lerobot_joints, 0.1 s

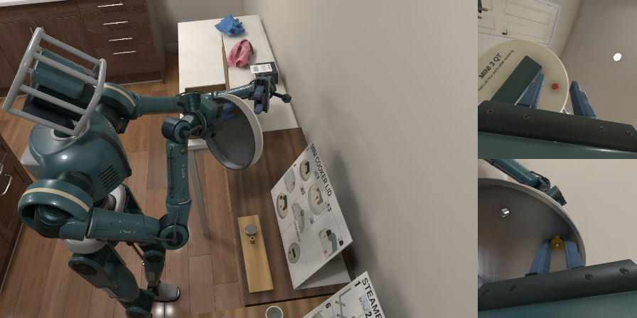R joints 61 -8 -32 110 30 -84 113, 484 119 493, 62 74 -27, 28 11 95, 23. L joints 60 33 -26 59 -28 87 19, 552 199 459, -11 -93 34, 1 35 94, 45. Torso joints 501. Base. Camera 610 -749 1196, -9 69 -72, 100 8 -5
{"right_j1.pos": 61.1, "right_j2.pos": -8.3, "right_j3.pos": -32.0, "right_j4.pos": 109.5, "right_j5.pos": 30.2, "right_j6.pos": -83.6, "right_j7.pos": 113.2, "right_grip.pos": 21, "left_j1.pos": 59.6, "left_j2.pos": 32.8, "left_j3.pos": -25.8, "left_j4.pos": 59.0, "left_j5.pos": -28.0, "left_j6.pos": 87.3, "left_j7.pos": 18.9, "left_grip.pos": 41, "t1.pos": 501.5, "forward.pos": 0.0, "left.pos": 0.0, "turn_left.pos": 0.0}

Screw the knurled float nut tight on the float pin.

{"right_j1.pos": 61.1, "right_j2.pos": -8.3, "right_j3.pos": -31.9, "right_j4.pos": 109.7, "right_j5.pos": 30.2, "right_j6.pos": -83.5, "right_j7.pos": 113.2, "right_grip.pos": 0, "left_j1.pos": 61.0, "left_j2.pos": 33.1, "left_j3.pos": -26.5, "left_j4.pos": 58.9, "left_j5.pos": -28.3, "left_j6.pos": 87.0, "left_j7.pos": 21.2, "left_grip.pos": 41, "t1.pos": 501.7, "forward.pos": 0.1, "left.pos": 0.3, "turn_left.pos": 0.0}
